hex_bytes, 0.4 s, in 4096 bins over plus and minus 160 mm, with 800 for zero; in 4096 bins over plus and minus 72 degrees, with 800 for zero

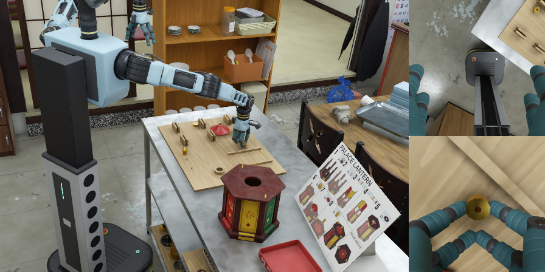R 222 1092 1772, 0 100 1, -45 1 -89, 19, tips 19 -17 131, 19 19 131, -19 4 127, -19 -8 128. L -267 684 1992, 0 100 0, 82 0 -57, 112, tips 19 66 131, 19 -66 131, -19 -66 131, -19 66 131. Base. Camera 1126, 2 52 86, 100 -5 0

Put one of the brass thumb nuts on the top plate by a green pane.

82283338F8008017CEF4A8007DB81380082E8148008398138007C8815800800800800800800000800800800800800800800800800800800800800800800
